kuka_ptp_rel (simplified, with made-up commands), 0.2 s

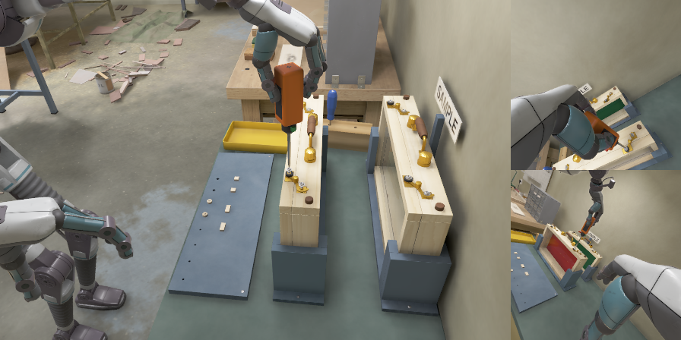R joints 73 99 -54 111 118 -33 -29, 620 -516 347, 25 15 -96, 84 46 29, 119, tips 21 -14 152, 30 130 154, 6 130 155. L joints 121 3 -82 64 59 -86 63, 892 -165 450, -1 4 -100, -100 -8 1, 30, tips 42 -34 152, 27 -89 155, 5 -79 153. Torso joints 474. Base. Camera 954 -828 783, -16 77 -62, 99 15 -6

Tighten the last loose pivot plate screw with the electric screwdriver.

R: PTP_REL {A1 -0.01, A2 -0.01, A3 0.03, A4 0.01, A5 -0.06, A6 -0.01, A7 0.06}
L: PTP_REL {A1 -0.05, A2 0.09, A3 -0.01, A4 0.13, A5 -0.02, A6 0.01, A7 0.05}
L: GRIP(15.0)
